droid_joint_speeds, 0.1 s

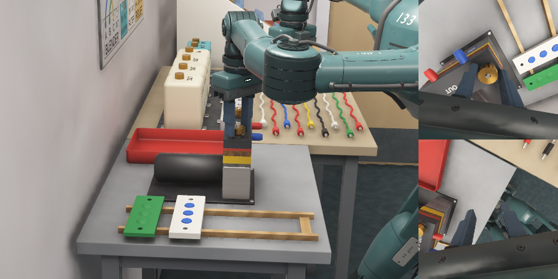R joints 107 68 -94 136 -77 93 121, 308 -237 203, 0 0 -100, -80 -60 0, 42. L joints 91 19 -88 98 -89 92 -146, 429 21 160, 0 -1 -100, 71 71 0, 36. Torso joints 395. Base. Camera 432 1359 626, 4 -94 -35, -100 -5 1

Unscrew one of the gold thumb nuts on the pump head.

[0.00, 0.00, 0.00, 0.00, 0.00, 0.00, 0.00, 0.61, 0.00, 0.00, 0.00, 0.00, 0.00, 0.00, 0.00, 0.98, 0.000, 0.000, 0.000, 0.00]
